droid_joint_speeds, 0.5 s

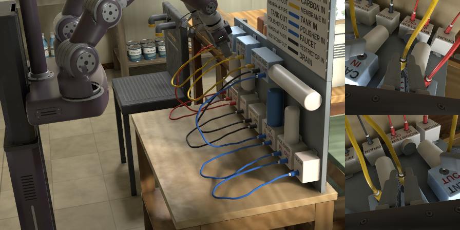R joints -23 38 12 74 12 27 17, 599 61 283, 40 27 -88, 0 95 30, 12. L joints 3 28 20 82 36 32 -29, 598 152 283, 40 -29 -87, 1 95 -31, 12. Torso joints 764. Base. Camera 9 -1786 903, 18 90 -40, 97 -23 -6

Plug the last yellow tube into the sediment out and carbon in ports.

[0.03, 0.05, -0.03, -0.07, 0.04, 0.06, -0.05, 1.00, 0.01, 0.04, -0.01, -0.04, 0.00, 0.00, 0.01, 1.00, 0.000, 0.000, 0.000, 0.000]
